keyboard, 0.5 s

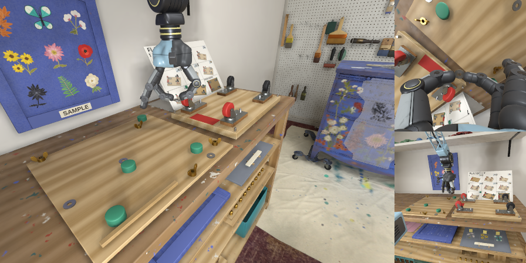R -76 197 582, -1 100 1, -100 -1 -7, 16, tips 0 -22 158, 30 101 174, 0 17 160, -30 111 168. Base. Camera 321, -2 48 88, 100 4 0

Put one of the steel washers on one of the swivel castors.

> d132 r10 w43 e11 x15
